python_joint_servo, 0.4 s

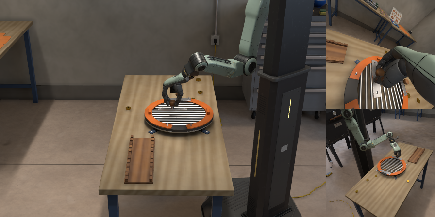R joints -96 6 107 -36 -98 61, 145 474 146, 1 0 -100, 91 42 1, 22, tips 19 35 148, 31 75 150, 8 77 149, -13 52 68. Torso joints 803. Base. Camera -1507 1653 1140, 74 -50 -45, -56 -83 0
arm.servo_j([-1.671, 0.102, 1.869, -0.620, -1.703, 1.070])
arm.gripper.move(0.022)
arm.move_thumb(0.019, 0.035, 0.148)
arm.move_index(0.031, 0.075, 0.150)
arm.move_middle(0.008, 0.077, 0.149)
arm.move_ring(-0.013, 0.052, 0.068)
torso.move(0.803)
base.move(0.000, 0.000, 0.000)

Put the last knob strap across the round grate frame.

arm.servo_j([-1.785, 0.119, 1.788, -0.635, -1.716, 1.196])
arm.gripper.move(0.008)
arm.move_thumb(0.021, 0.053, 0.143)
arm.move_index(0.029, 0.065, 0.147)
arm.move_middle(0.008, 0.069, 0.146)
